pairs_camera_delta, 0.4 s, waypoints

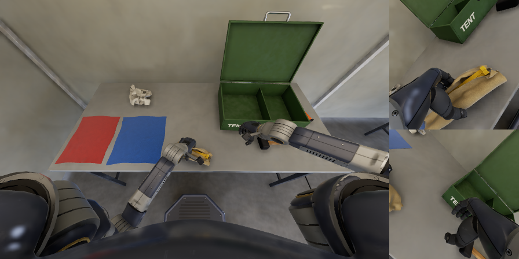R 253 41 661, 1 58 81, -20 -79 57, 50, tips 15 14 124, 21 79 125, 4 79 125, -13 80 122, -28 81 109. L -23 123 723, 0 54 84, -39 77 -50, 55, tips 17 0 124, 21 -70 126, 4 -69 126, -13 -68 122, -27 -65 110. Base. Head 0 57. Camera 725, 0 -54 -84

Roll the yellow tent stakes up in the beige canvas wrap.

R: position x=+0 y=+0 z=+0 grip=+1 thumb thumb_x=+0 thumb_y=+0 thumb_z=+0 index index_x=+0 index_y=-1 index_z=+0 middle middle_x=+0 middle_y=+0 middle_z=+0 ring ring_x=+0 ring_y=+0 ring_z=+0 little little_x=+0 little_y=+0 little_z=+0 | L: position x=+3 y=-6 z=-3 rotation rx=-0.4 ry=+7.7 rz=+12.3 grip=-15 thumb thumb_x=+0 thumb_y=-25 thumb_z=+0 index index_x=+0 index_y=+13 index_z=-3 middle middle_x=+0 middle_y=+6 middle_z=-2 ring ring_x=+0 ring_y=+4 ring_z=-1 little little_x=+0 little_y=+0 little_z=+0 | head pan=+0.2 tilt=-0.1
